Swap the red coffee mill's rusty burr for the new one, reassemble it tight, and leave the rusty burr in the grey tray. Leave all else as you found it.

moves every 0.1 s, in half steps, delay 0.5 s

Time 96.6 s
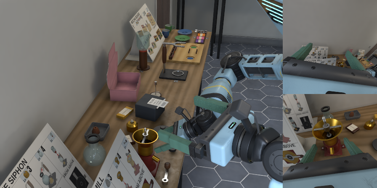C529 R517711532416552514516500599081e597659590 L517595402425507565564484575110e571663341

R502520501
hold
hold
hold
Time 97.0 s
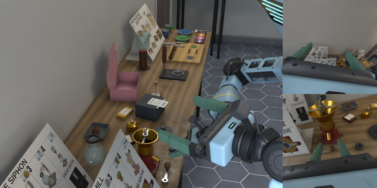C529 R527722530418554516519500598048e600666589 L517595402425507565564484575110e571663341

hold
hold
hold
R485522502
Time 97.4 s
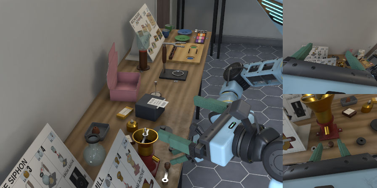C529 R528728530418555517520499598048e600669587 L517595402425507565564484575110e571663341

R474542503
R476546504e489514480
R482538505
R491524502
hold
R500500500
R498498501500500500460
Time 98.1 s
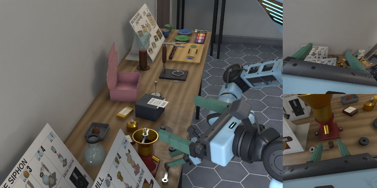C529 R525734531418555517520499598048e598672584 L517595402425507565564484575110e571663341

R498498501500500500460
R500500500500500500460
hold
hold
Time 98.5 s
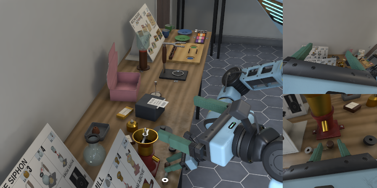C529 R523738531418555517520499598048e598673583 L517595402425507565564484575110e571663341

hold
hold
hold
R500482500
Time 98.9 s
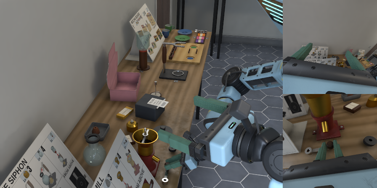C529 R523738531418555517520499598022e598672583 L517595402425507565564484575110e571663341

R502462501500502500500
R509438506
R517424515500502500500
R515414521500504500500
R512410526e511448534
R502410532500504500500
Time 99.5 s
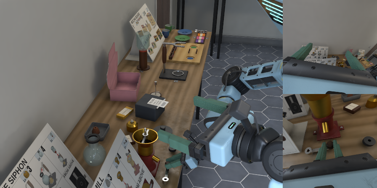C529 R523734531418555517520499598022e598671584 L517595402425507565564484575110e571663341

R492410535
R480414536500504500500
R469418537
R457424536500504500500
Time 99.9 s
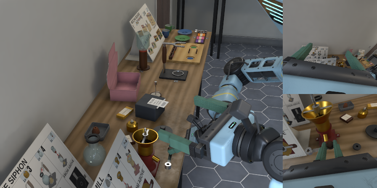C529 R526718535419555519522499598022e600665590 L517595402425507565564484575110e571663341

R446430537
R438440537499504502500
R439454535e486468496
R452480524500502500500
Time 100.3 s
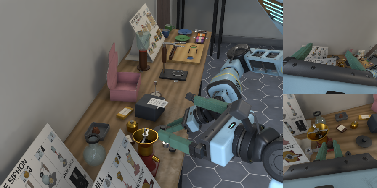C529 R523697543419555521525499597022e604650598 L517595402425507565564484575110e571663341

R467502516
R483510508
hold
hold
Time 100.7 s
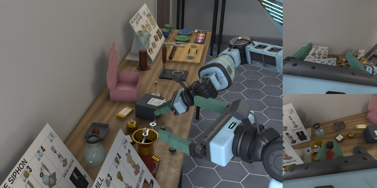C529 R511685550420555523527499596022e603644598 L517595402425507565564484575110e571663341

hold
hold
hold
hold
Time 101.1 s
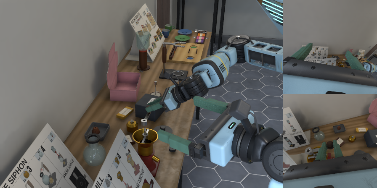C529 R505684554420555524528499596022e601642597 L517595402425507565564484575110e571663341

R502514501
R504530501
R504530501
R502520501
R500516500
R500516500
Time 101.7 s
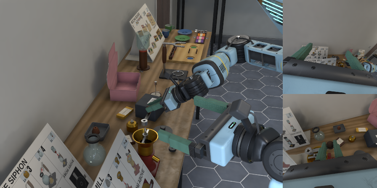C529 R506685554420555524528499596022e601643597 L517595402425507565564484575110e571663341

hold
R500502500
hold
hold
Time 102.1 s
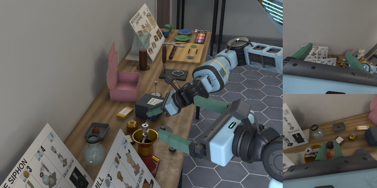C529 R506691554420555524528499596022e601645597 L517595402425507565564484575110e571663341

R500512500
R500524500
R500526500
R500516500
R500508500
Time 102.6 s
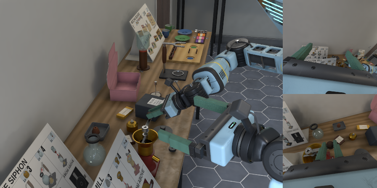C529 R506692554420555524528499596022e601646597 L517595402425507565564484575110e571663341

hold
hold
R501506498501500498514
hold
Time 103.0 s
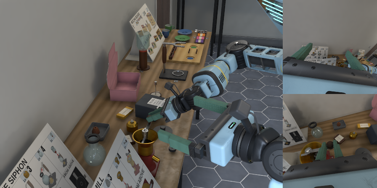C529 R506696554420555524528499596022e601648596 L517595402425507565564484575110e571663341

hold
R499498502
R502494501
R509472498501500498500
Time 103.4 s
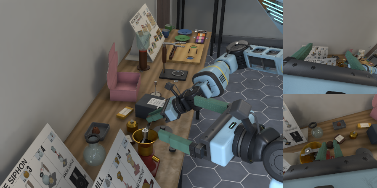C529 R506696554419554523528500596023e601648596 L517595402425507565564484575110e571663341

R518454496500500494516
R529472502496500484500
R535504508492500475500
R538534512490502468500
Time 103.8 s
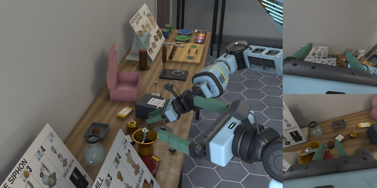C529 R506697554420555523528500596036e601648596 L517595402425507565564484575110e571663341

R536554514489500464500
R534562513490500462500
R534562513489500464500
R534564513489500464500
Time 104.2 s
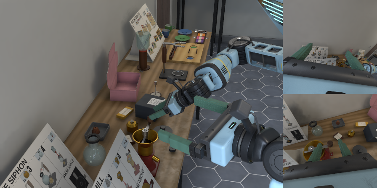C529 R512692554426564522528499596052e603643599 L517595402425507565564484575110e571663341

R534564513490500462500e493500496
R530562510489500464500
R528562510489502464500
R529564508490500462500
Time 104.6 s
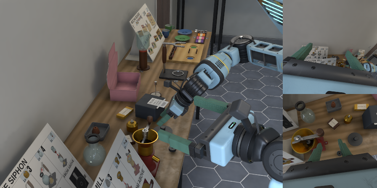C529 R520704557447583516528499596052e605643599 L517595402425507565564484575110e571663341

R527562507489500464500
R521560506491500466500
R517554505492500469500
R508530500495500482500
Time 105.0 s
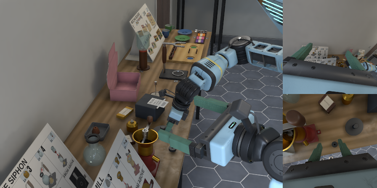C529 R526717560469594510528499596052e603644599 L517595402425507565564484575110e571663341

hold
R500500500
hold
hold
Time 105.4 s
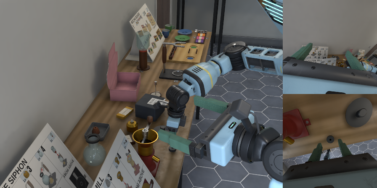C529 R531730561495600502528499596052e598649595 L517595402425507565564484575110e571663341

hold
hold
hold
R500522500
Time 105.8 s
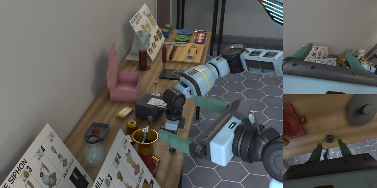C529 R532733561500600501528499596052e596651592 L517595402425507565564484575110e571663341

R499544502
R502548501
R499536502
R500520500
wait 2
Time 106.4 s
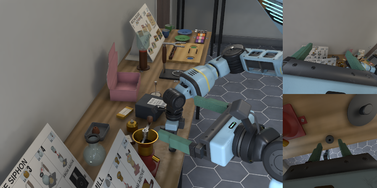C529 R531736561500600501528499596052e596653591 L517595402425507565564484575110e571663341

R500500500500500500460
R500500500500500500460
R500500500500500500460
R500500500500500500468
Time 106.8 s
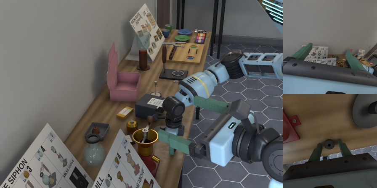C529 R531743561500600501528499596052e595656590 L517595402425507565564484575110e571663341

hold
hold
R500482500e499484504
R499458498500498500500
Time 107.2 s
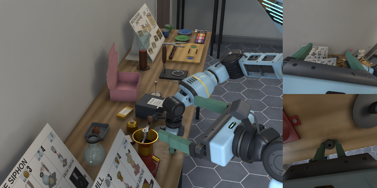C529 R531743561500600501528499596031e595656590 L517595402425507565564484575110e571663341

R491434494500492500500
R489422489499488498500
R481408485500486500500
R478406482500486500500
R473406476501486498500e479456492
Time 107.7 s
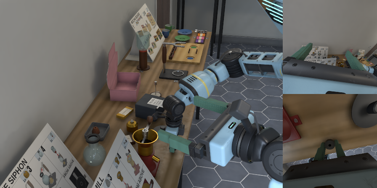C529 R531738561500600501527499596030e595653591 L517595402425507565564484575110e571663341

R470408473501484498500e473456484
R463412467500484500500e469460477
R457418461498486499500e463464467
R451432453498486499500e452472456
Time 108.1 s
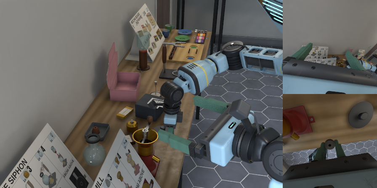C529 R528719558500600501517499598030e594645592 L517595402425507565564484575110e571663341

R441440449500484500500
R435456443500484500500
R433472442500486500500
R451498453500490500500
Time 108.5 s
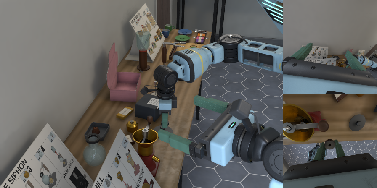C529 R520699551500600500506500600030e587636587 L517595402425507565564484575110e571663341

R469516471501492502500
R487516488
R496504499
hold
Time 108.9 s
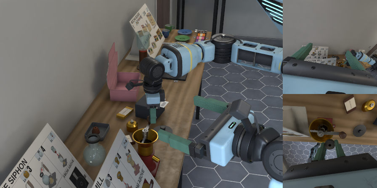C529 R506689539501600500494500600030e575632572 L517595402425507565564484575110e571663341

R500500500
hold
hold
hold
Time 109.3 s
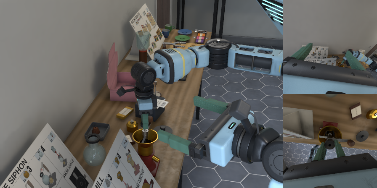C529 R502691535500600501491499600030e572634567 L517595402425507565564484575110e571663341

R504510501
R506518502
R504518501
R502514501
R502516501
R502512501
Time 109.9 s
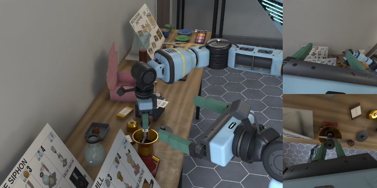C529 R502692535500600501491499600030e572634567 L517595402425507565564484575110e571663341

R502508501
hold
hold
R502510501501544498500e500498500
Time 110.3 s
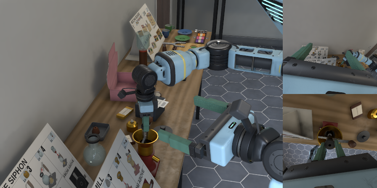C529 R502695535500600501491499600030e572636568 L517595402425507565564484575110e571663341

R502510501501588498500e500498500
R502510501500602500500e500502500
R502510501500604500500e500504500
R502510501501606498500e500504500
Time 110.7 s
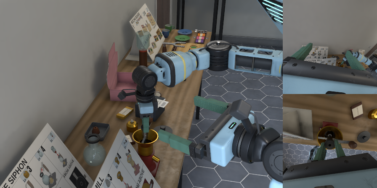C529 R502695535500600501491499600030e572636568 L517595402425507565564484575110e571663341

R502510501501606498500e500504500
R501510502502604499500e500504500
R503510503502604499500e500504500
R503510503502606499500e502504501
